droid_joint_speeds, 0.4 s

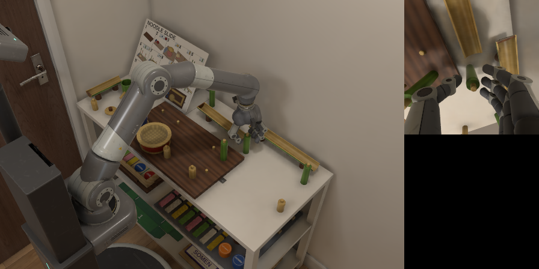R joints -5 41 -19 81 -3 64 -12, 713 -97 93, 8 -3 -100, 92 -38 9, 43, tips 0 -34 176, 30 32 178, 0 32 178, -30 32 178. Torso joints 640. Base. Camera -287 -853 1371, 49 50 -71, 71 -70 0

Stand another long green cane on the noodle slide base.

[0.00, 0.00, 0.00, 0.00, 0.00, 0.00, 0.00, 0.80, 0.000, 0.028, -0.007, 0.000, -0.012, -0.002, 0.000, -0.016, -0.002, 0.000, -0.013, -0.002, 0.000, 0.000, 0.000, 0.000]
